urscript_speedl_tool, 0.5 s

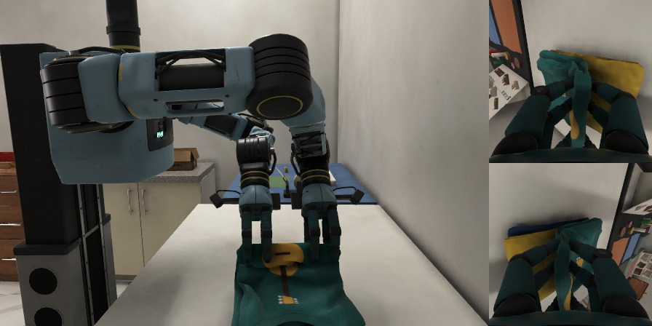R 140 281 621, -1 79 -61, -1 -61 -79, 5, tips 19 -20 129, 19 1 131, -19 -3 129, -19 -24 130. L 16 280 621, -1 79 -62, 1 62 79, 5, tips 18 25 129, 19 4 129, -19 4 129, -19 25 130. Base. Camera 1173, 0 17 99, 100 3 0

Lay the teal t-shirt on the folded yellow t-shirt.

speedl(in_tool([0.001, -0.056, 0.016, -0.02, 0.00, -0.01]), a=5) # right
rq_move(255) # right
set_thumb([0.000, 0.000, 0.000]) # right
set_index([0.000, 0.000, 0.000]) # right
set_middle([0.000, 0.000, 0.000]) # right
set_ring([0.000, 0.000, 0.000]) # right
speedl(in_tool([0.001, 0.057, 0.013, 0.00, 0.00, 0.00]), a=5) # left
rq_move(255) # left
set_thumb([0.000, 0.000, 0.000]) # left
set_index([0.000, 0.000, 0.000]) # left
set_middle([0.000, 0.000, 0.000]) # left
set_ring([0.000, 0.000, 0.000]) # left
set_base([0.000, 0.000, 0.000])
